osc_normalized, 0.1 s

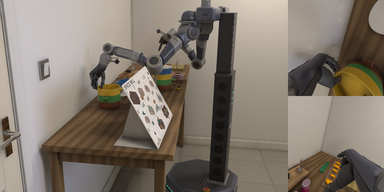R 503 -418 249, 53 -23 -82, 29 -86 43, 72, tips 15 -13 123, 15 106 124, 7 44 74, -10 40 66, -22 39 60. L 543 501 110, -33 49 -80, -91 4 41, 20, tips 15 -29 124, 24 -64 126, 6 -62 125, -10 -42 58, -22 -41 53. Base. Camera -431 2070 596, 38 -88 -28, -92 -40 0

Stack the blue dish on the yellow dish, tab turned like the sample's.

[0.000, 0.000, 0.000, 0.000, 0.000, 0.000, -0.51, 0.000, 0.000, 0.000, 0.000, 0.000, 0.000, 0.000, 0.000, 0.000, 0.000, 0.000, 0.000, 0.000, 0.000, 0.000, 0.000, 0.000, 0.000, 0.000, 0.000, 0.000, 0.23, 0.000, 0.000, 0.000, 0.000, 0.000, 0.000, 0.000, 0.000, 0.000, 0.000, 0.005, 0.012, 0.003, 0.000, 0.009, 0.000, 0.000, 0.000]
